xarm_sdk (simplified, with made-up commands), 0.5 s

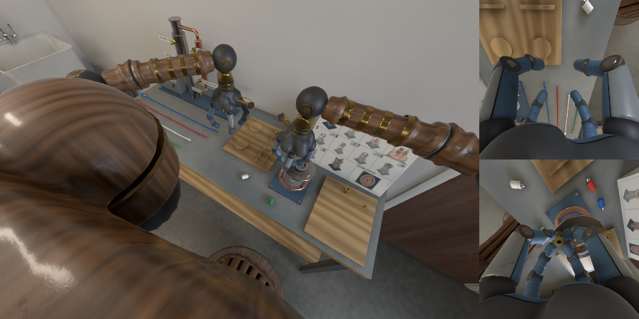R 529 135 1025, -1 0 -100, 27 -96 0, 23, tips 0 -21 177, 21 0 178, 0 21 177, -21 -1 177. L 534 449 1048, 0 0 -100, -64 -76 0, 84, tips 0 52 179, 52 0 179, 0 -52 179, -52 0 179. Camera 94 48 1612, 45 35 -82, 61 -79 0
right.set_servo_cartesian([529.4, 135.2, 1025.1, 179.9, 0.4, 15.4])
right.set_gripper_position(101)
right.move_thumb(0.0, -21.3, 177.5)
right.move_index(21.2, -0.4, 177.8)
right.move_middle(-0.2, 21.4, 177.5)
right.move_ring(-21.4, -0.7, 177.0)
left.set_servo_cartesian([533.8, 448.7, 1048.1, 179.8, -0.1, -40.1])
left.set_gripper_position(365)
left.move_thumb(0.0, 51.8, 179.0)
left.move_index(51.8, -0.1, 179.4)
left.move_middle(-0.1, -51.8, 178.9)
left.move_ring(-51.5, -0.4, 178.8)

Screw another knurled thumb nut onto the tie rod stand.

right.set_servo_cartesian([529.0, 135.0, 1024.9, 179.9, 0.2, 37.3])
right.set_gripper_position(132)
right.move_thumb(0.0, -25.6, 177.8)
right.move_index(25.5, -0.2, 178.1)
right.move_middle(-0.1, 25.2, 177.8)
right.move_ring(-25.6, -1.2, 177.3)
left.set_servo_cartesian([533.7, 448.5, 1048.4, 179.8, -0.1, -40.1])
left.set_gripper_position(367)
left.move_index(51.9, -0.2, 179.4)
left.move_middle(-0.1, -52.4, 178.7)
left.move_ring(-51.6, -0.4, 178.8)
